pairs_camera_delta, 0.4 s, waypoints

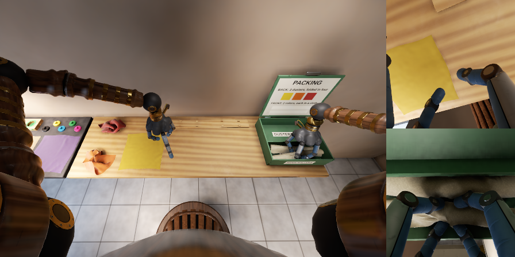R 617 147 879, 1 82 58, 70 40 -59, 39, tips 0 -29 176, 28 -6 175, -10 30 177, -29 8 176. L -175 45 864, 0 55 83, 91 -35 23, 39, tips 0 30 179, 143 0 160, 0 -30 178, -145 0 159. Base. Head 0 56. Camera 872, 0 -56 -83

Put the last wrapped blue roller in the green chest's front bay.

R: position x=-1 y=+1 z=+9 rotation rx=+5.2 ry=-0.7 rz=+0.5 grip=-15 thumb thumb_x=+0 thumb_y=+12 thumb_z=-6 index index_x=-20 index_y=+6 index_z=-9 middle middle_x=+10 middle_y=-23 middle_z=-12 ring ring_x=+21 ring_y=-8 ring_z=-11 | L: position x=+0 y=+0 z=+0 grip=+1 index index_x=+4 index_y=+0 index_z=-4 middle middle_x=+0 middle_y=+0 middle_z=+0 ring ring_x=-2 ring_y=+0 ring_z=-1 | base forward=+0 left=+0 turn_left=+0.0
